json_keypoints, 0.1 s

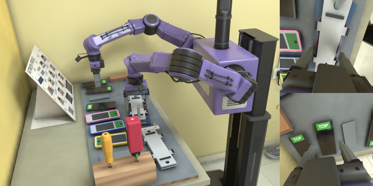R 623 -257 72, 0 0 -100, -2 100 0, 76. L 440 45 57, 0 0 -100, -100 2 0, 81. Base. Camera 514 1119 662, -7 -89 -45, -99 11 -6
{"right": {"points": [622.4, -257.3, 192.5, 623.4, -304.7, 72.2, 621.7, -208.8, 72.7]}, "left": {"points": [440.0, 44.3, 176.8, 389.6, 45.8, 56.7, 490.9, 43.5, 56.9]}, "base": [0.0, 0.0, 0.000]}

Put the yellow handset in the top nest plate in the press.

{"right": {"points": [622.2, -257.6, 192.5, 623.1, -305.0, 72.3, 621.4, -209.0, 72.8]}, "left": {"points": [442.2, 47.8, 201.6, 391.8, 48.0, 81.5, 493.1, 48.3, 81.7]}}
